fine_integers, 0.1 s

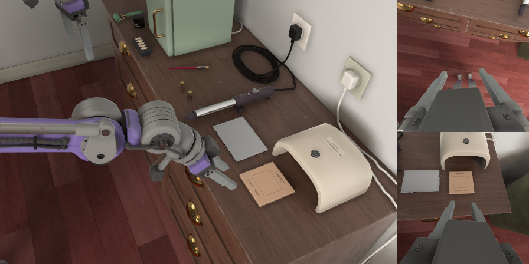R 651 -505 93, 53 -25 -81, -41 -91 1, 40. L 585 -16 195, 0 0 -100, 0 -100 0, 80. Camera 299 -804 735, 45 50 -74, 76 -65 1
65052,-50492,9319,27996,-5907,8997,4000,58472,-1611,19541,31415,1,13,8000

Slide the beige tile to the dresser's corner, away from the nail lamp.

69172,-52036,7171,27383,-6455,9834,4000,58465,-1606,19535,31416,0,1,8000
